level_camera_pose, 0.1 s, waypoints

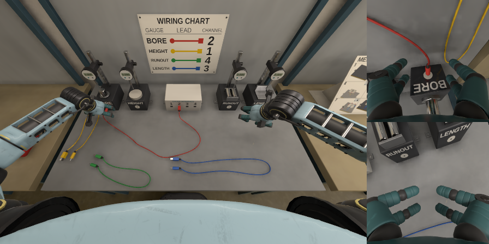R 307 492 334, 8 91 41, 95 6 -30, 26, tips 19 -21 109, 19 21 109, -19 21 109, -19 -21 109. L -426 559 422, -15 90 41, -99 -17 0, 79, tips 19 48 131, 19 -47 131, -19 -48 131, -19 47 131. Base. Head 0 57. Camera 619, 0 84 54, 100 0 0
R577623333508591541595506470026t500500500i500500500m500500500r500500500 L394640355485590541401483500079t500500500i500500500m500500500r500500500 B500500500 E500500

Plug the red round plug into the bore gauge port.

R577623334506591541595507470026 L394640355485590541401484500078t500497499i500502499m500502499r500498499 B500499500 E499500
